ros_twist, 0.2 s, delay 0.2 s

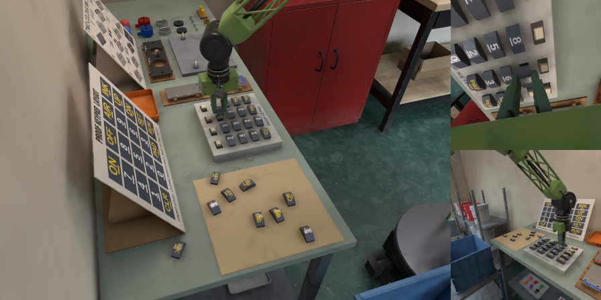R 981 -209 906, 0 0 -100, 98 20 0, 20. Base. Camera 1039 675 1613, -6 -71 -70, -100 9 0

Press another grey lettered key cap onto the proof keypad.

twist: {linear: {x: 0.000, y: 0.000, z: -0.041}, angular: {x: 0.00, y: 0.00, z: -0.03}}
gripper: {position: 0.010}
cmd_vel: {linear: {x: 0.000, y: 0.000}, angular: {z: 0.00}}
